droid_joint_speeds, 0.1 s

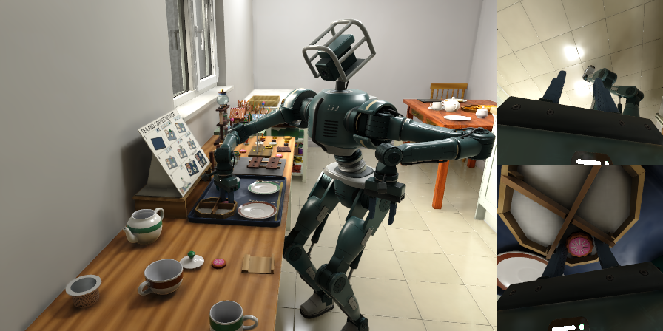R joints 63 32 -75 87 -111 90 -133, 487 -151 767, -4 0 -100, 9 -100 0, 49. L joints 97 111 -102 135 -95 88 -137, 239 421 871, 0 0 -100, 33 -94 0, 49. Torso joints 331. Base. Camera 1134 1095 1411, -49 -81 -33, -85 52 -2

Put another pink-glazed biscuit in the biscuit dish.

[0.17, 0.06, 0.08, 0.18, 0.15, 0.22, 0.09, 0.55, 0.00, 0.01, 0.00, 0.00, 0.00, 0.00, -0.01, 0.55, 0.001, 0.000, 0.000, 0.00]
